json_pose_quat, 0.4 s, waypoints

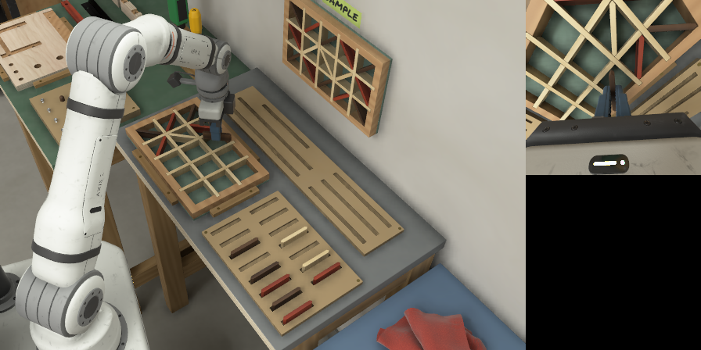R 440 392 45, 0 -1 -100, 47 89 0, 7. Camera 195 -602 1049, 23 62 -75, 94 -34 0
{"arm": {"position": [0.440, 0.392, 0.045], "rotation": [0.001, 0.240, 0.971, -0.002], "gripper": 0.007}}

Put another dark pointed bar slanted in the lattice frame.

{"arm": {"position": [0.438, 0.398, 0.041], "rotation": [0.001, 0.255, 0.967, 0.000], "gripper": 0.000}}
